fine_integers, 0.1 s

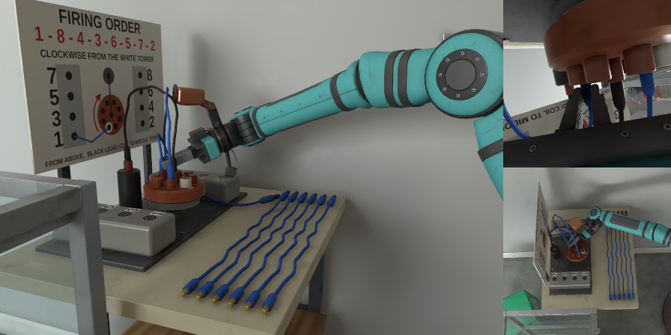R 823 -560 931, 86 36 -36, -39 92 -1, 13. Camera 571 387 1142, 5 -97 -22, -100 -5 0
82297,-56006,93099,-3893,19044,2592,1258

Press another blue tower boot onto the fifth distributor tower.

82284,-56020,93106,-3894,19006,2596,30
